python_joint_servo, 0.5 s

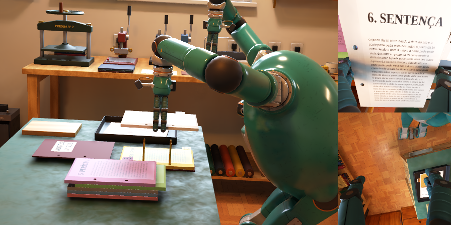R joints 136 89 -54 125 137 -112 -10, 308 -226 281, 0 0 -100, 0 100 0, 126, tips 0 -75 146, 12 74 147, -12 74 147. L joints 111 103 -64 127 111 -93 155, 394 311 130, 1 -1 -100, 21 -98 1, 126, tips 0 90 135, 12 -89 137, -12 -89 137. Torso joints 366. Base. Camera 79 1731 538, 19 -95 -25, -98 -21 5
right.servo_j([2.380, 1.549, -0.945, 2.180, 2.382, -1.953, -0.172])
right.gripper.move(0.126)
right.move_thumb(0.000, -0.075, 0.146)
right.move_index(0.012, 0.074, 0.147)
right.move_middle(-0.012, 0.074, 0.147)
left.servo_j([1.937, 1.791, -1.124, 2.212, 1.933, -1.625, 2.699])
left.gripper.move(0.126)
left.move_thumb(0.000, 0.090, 0.135)
left.move_index(0.012, -0.089, 0.137)
left.move_middle(-0.012, -0.089, 0.137)
torso.move(0.366)
base.move(0.000, 0.000, 0.000)

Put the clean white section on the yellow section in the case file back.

right.servo_j([2.380, 1.549, -0.945, 2.181, 2.382, -1.953, -0.173])
left.servo_j([1.917, 1.779, -1.133, 2.221, 1.911, -1.602, 2.710])
left.move_thumb(0.000, 0.063, 0.146)
left.move_index(0.012, -0.069, 0.145)
left.move_middle(-0.012, -0.068, 0.146)
